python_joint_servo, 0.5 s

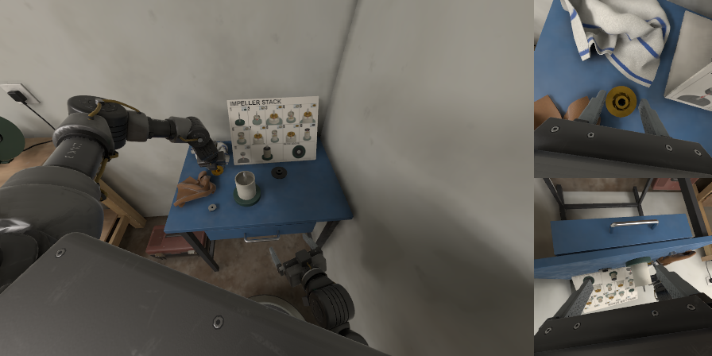R joints -24 0 -32 130 -5 -49 -13, 346 19 870, 67 57 -47, -65 76 0, 110. L joints 86 45 -117 84 -49 -23 -25, 616 438 833, 38 19 -91, 46 -89 0, 58. Torso joints 767. Base. Head 18 50. Camera 123 24 1459, 61 20 -77, 31 -95 0
right.servo_j([-0.426, -0.008, -0.557, 2.265, -0.090, -0.847, -0.219])
right.gripper.move(0.110)
left.servo_j([1.495, 0.792, -2.051, 1.471, -0.853, -0.402, -0.440])
left.gripper.move(0.058)
torso.move(0.767)
base.move(0.000, 0.000, 0.000)
head.move(0.313, 0.874)

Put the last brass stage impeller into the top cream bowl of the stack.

left.servo_j([1.476, 0.783, -2.052, 1.453, -0.835, -0.405, -0.447])
left.gripper.move(0.046)
